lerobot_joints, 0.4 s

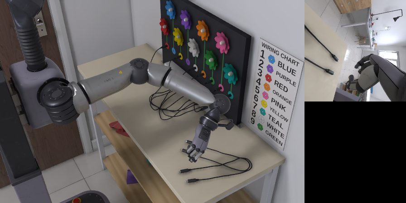R joints 98 -4 -66 65 -153 93 -112, 400 -404 95, -42 36 -83, -65 -76 0, 13, tips 14 21 91, 14 58 92, 5 36 62, -8 34 56. Torso joints 724. Base. Camera -96 -1121 1013, 36 70 -62, 87 -49 -6
{"j1.pos": 98.5, "j2.pos": -4.1, "j3.pos": -66.2, "j4.pos": 65.2, "j5.pos": -152.6, "j6.pos": 92.9, "j7.pos": -111.9, "grip.pos": 17, "thumb_x.pos": 14.1, "thumb_y.pos": 21.0, "thumb_z.pos": 91.0, "index_x.pos": 14.1, "index_y.pos": 57.6, "index_z.pos": 91.8, "middle_x.pos": 5.0, "middle_y.pos": 36.4, "middle_z.pos": 62.1, "ring_x.pos": -8.5, "ring_y.pos": 33.7, "ring_z.pos": 55.5, "t1.pos": 723.9, "forward.pos": 0.0, "left.pos": 0.0, "turn_left.pos": 0.0}

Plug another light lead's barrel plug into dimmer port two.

{"j1.pos": 86.8, "j2.pos": -6.9, "j3.pos": -75.6, "j4.pos": 67.0, "j5.pos": -147.3, "j6.pos": 82.0, "j7.pos": -128.1, "grip.pos": 16, "thumb_x.pos": 14.7, "thumb_y.pos": 20.6, "thumb_z.pos": 91.3, "index_x.pos": 14.3, "index_y.pos": 58.0, "index_z.pos": 91.9, "middle_x.pos": 5.0, "middle_y.pos": 36.5, "middle_z.pos": 62.3, "ring_x.pos": -8.5, "ring_y.pos": 33.7, "ring_z.pos": 55.1, "t1.pos": 723.5, "forward.pos": 0.0, "left.pos": 0.2, "turn_left.pos": 0.0}
